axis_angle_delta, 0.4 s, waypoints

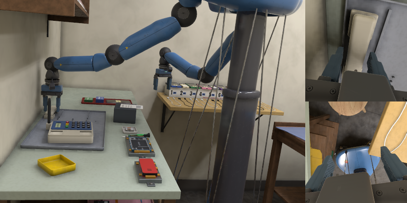R 567 -65 112, 0 0 -100, 0 -100 0, 94. L 494 663 36, 0 0 -100, -47 -88 0, 50. Base. Camera -1040 1138 441, 80 -57 -21, -56 -82 8

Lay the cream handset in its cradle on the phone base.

right position: 0.0 0.0 0.0
left position: 0.0 0.0 -0.2; rotation: 0.96 -0.28 0.02 0.5; gripper: 2.6
